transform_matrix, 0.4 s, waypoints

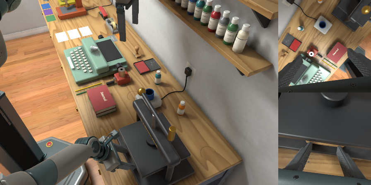R 649 26 48, 40 40 -82, 71 -71 0, 70. L 524 382 442, 0 0 -100, 0 -100 0, 128. Camera 837 -371 943, -23 64 -74, 94 34 0
right matrix: 0.580 0.709 0.401 0.649 0.582 -0.706 0.404 0.026 0.570 -0.001 -0.822 0.048; gripper: 0.070
left matrix: 1.000 0.000 -0.002 0.524 0.000 -1.000 -0.002 0.382 -0.002 0.002 -1.000 0.442; gripper: 0.128

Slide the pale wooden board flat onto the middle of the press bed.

right matrix: 0.580 0.708 0.403 0.658 0.582 -0.706 0.404 0.035 0.570 0.000 -0.821 0.049
left matrix: 1.000 0.000 -0.001 0.524 0.000 -1.000 -0.001 0.382 -0.001 0.001 -1.000 0.442
